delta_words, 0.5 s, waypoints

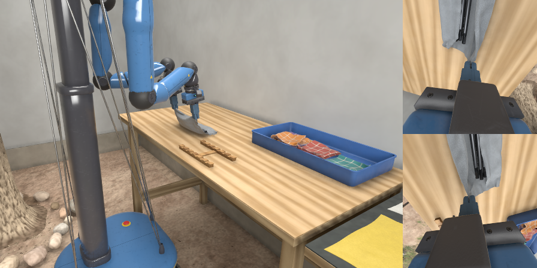R -22 375 1356, 14 99 9, 83 -17 54, 2. L -136 375 1536, 14 98 10, -83 18 -54, 2. Base. Camera 478, 0 32 95, 100 -1 0

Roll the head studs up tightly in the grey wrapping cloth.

R left 26 down 19 near 18 tipnear 1 tipleft 2 close 2 L left 26 down 19 near 18 tipnear 2 tipleft 2 open 3 B500500500
